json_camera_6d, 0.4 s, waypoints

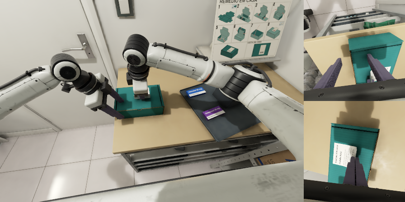R -46 -23 536, -2 42 91, 11 90 -42, 0. L -141 33 518, 35 48 81, -14 -82 55, 76. Base. Head -8 52. Camera 1352, 0 -62 -79
{"right": {"position": [-0.046, -0.023, 0.536], "rotation": [0.993, -0.093, 0.070, 0.113, 0.903, -0.415], "gripper": 0.000}, "left": {"position": [-0.141, 0.033, 0.518], "rotation": [-0.926, 0.307, 0.219, -0.144, -0.824, 0.547], "gripper": 0.076}, "base": [0.000, 0.000, 0.000], "head": [-0.140, 0.909]}

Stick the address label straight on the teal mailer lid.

{"right": {"position": [-0.047, -0.023, 0.541], "rotation": [0.993, -0.090, 0.074, 0.116, 0.760, -0.639], "gripper": 0.020}, "left": {"position": [-0.141, 0.034, 0.520], "rotation": [-0.926, 0.309, 0.217, -0.144, -0.821, 0.553], "gripper": 0.076}, "base": [0.000, 0.000, 0.000], "head": [-0.142, 0.908]}
